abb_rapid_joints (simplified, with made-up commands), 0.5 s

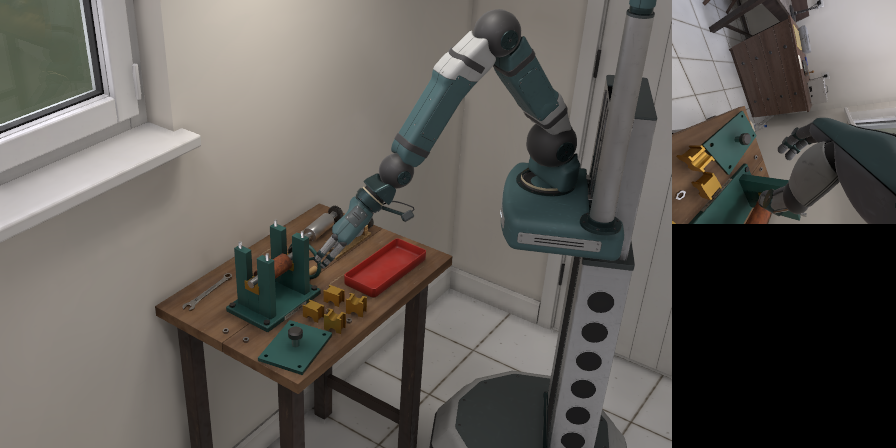R joints -36 26 121 -15 -46, 518 316 208, 51 -17 -85, 32 95 1, 57, tips 15 11 124, 24 82 126, 6 83 125. Torso joints 658. Base. Camera 168 1896 1266, 18 -84 -52, -98 -21 0
MoveAbsJ [-36.1,26.2,120.9,-14.9,-46.1], v10, fine, tool0;
g_MoveTo 56.5;
Set_thumb [14.9,11.0,124.3];
Set_index [23.8,82.5,125.7];
Set_middle [6.5,82.6,125.1];
Set_torso [657.6];
Set_base [0.0,0.0,0.0];

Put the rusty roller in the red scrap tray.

MoveAbsJ [-32.2,27.7,111.0,1.7,-29.7], v150, fine, tool0;
g_MoveTo 57.3;
Set_thumb [15.0,10.8,124.3];
Set_index [23.7,83.2,125.6];
Set_middle [6.4,83.2,125.1];
